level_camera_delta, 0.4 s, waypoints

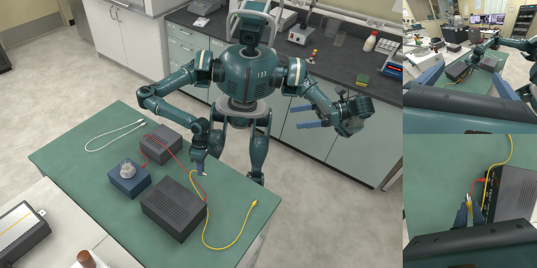R 3 957 718, 2 95 -32, -33 -30 -89, 12. L 329 646 716, -97 23 3, 9 27 96, 110. Base. Camera 1085, 0 71 70, 100 -1 0

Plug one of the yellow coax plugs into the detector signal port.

R400494525498556490488 L500500500 B500500500
